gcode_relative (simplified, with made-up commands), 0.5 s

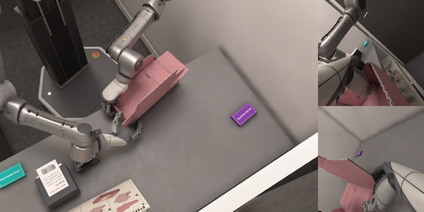R 591 -140 930, -39 89 -23, 87 27 -42, 65, tips 12 10 134, 25 91 135, 6 91 135, -11 92 131. L 491 -140 882, 23 -15 -96, 12 98 -12, 10, tips 17 -38 133, 23 -65 134, 7 -64 134, -11 -64 130. Base. Camera 951 -451 2170, -23 32 -92, 74 68 5

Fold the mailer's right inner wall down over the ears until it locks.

T1 G91 G1 X0.0 Y0.0 Z0.0 A0.0 B0.0 C0.0 S64.6
T2 G91 G1 X0.3 Y-0.3 Z1.5 A-0.1 B-0.2 C0.0 S0.0
T2 M100 (thumb) -0.1 -1.9 -0.1
T2 M100 (index) 0.5 1.4 0.1
T2 M100 (middle) 0.1 0.6 0.8
T2 M100 (ring) 0.0 1.1 -0.5
